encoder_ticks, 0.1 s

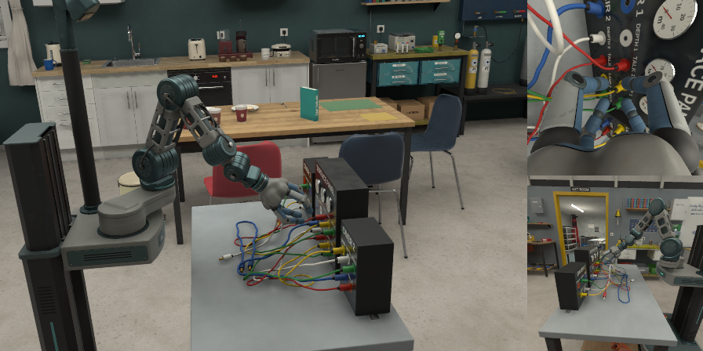R joints -51 88 19 130 -29 -11 12, 620 -20 169, 77 1 -64, 46 -70 54, 37, tips 0 -28 157, 28 0 157, 0 28 157, -28 0 157. Torso joints 589. Base. Camera 348 -1524 862, 9 93 -35, 99 -11 -3
1473,3053,2268,3525,1718,1927,2186,37,0,-28,157,28,0,157,0,28,157,-28,0,157,589,0,0,2048

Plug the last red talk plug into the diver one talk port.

1469,3058,2239,3537,1729,1957,2193,37,0,-28,157,28,0,157,0,29,157,-28,0,158,590,0,0,2048
